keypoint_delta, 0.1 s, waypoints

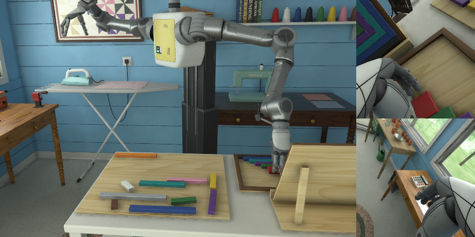R -570 57 1717, 0 100 0, -84 0 -54, 104, tips 9 -10 133, 25 112 135, 7 113 135, -11 113 131. L 384 560 1086, 2 97 24, 7 -24 97, 50, tips 13 -17 134, 26 -84 136, 6 -84 135, -11 -44 71. Base. Camera 604, -1 31 95, 100 2 0

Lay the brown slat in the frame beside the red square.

R500500501500500499500500499 L458485489513502498496501491t500500500i500500500m501500501 B500500500
